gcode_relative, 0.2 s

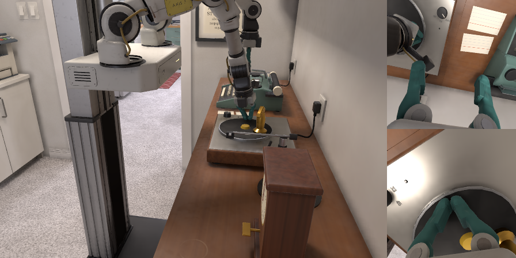R 428 116 86, 22 13 -97, 95 -26 18, 0. L 413 223 271, 0 0 -100, 0 100 0, 72. Camera 404 -990 502, -16 90 -40, 99 17 0

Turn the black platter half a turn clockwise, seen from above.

T1 G91 G1 X15.7 Y-2.8 Z0.0
